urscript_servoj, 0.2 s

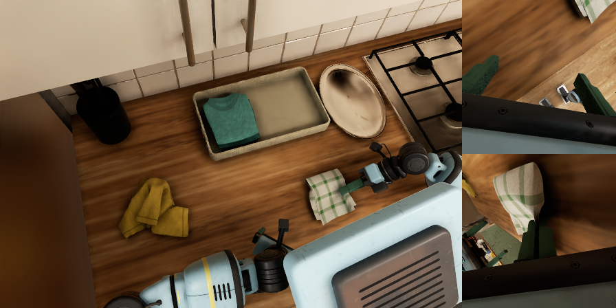R joints 97 57 -65 109 115 -62 42, 488 -152 934, 0 77 -64, -1 -64 -77, 3. L joints 136 46 -95 142 -104 66 -124, 394 86 965, 36 -37 -85, -72 -70 0, 110. Torso joints 364. Base. Camera 253 279 1944, 40 -13 -91, -29 -96 1
servoj([1.6880, 1.0034, -1.1300, 1.9051, 2.0076, -1.0863, 0.7414]) # right
rq_move(248) # right
servoj([2.3735, 0.8066, -1.6587, 2.4771, -1.8102, 1.1502, -2.1706]) # left
rq_move(0) # left
set_torso([0.364])
set_base([0.000, 0.000, 0.0000])

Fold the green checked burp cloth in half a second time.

servoj([1.7034, 0.9855, -1.1306, 1.9094, 1.9976, -1.0870, 0.7715]) # right
rq_move(245) # right
servoj([2.3733, 0.8077, -1.6589, 2.4773, -1.8102, 1.1498, -2.1714]) # left
set_base([0.000, 0.000, 0.0003])
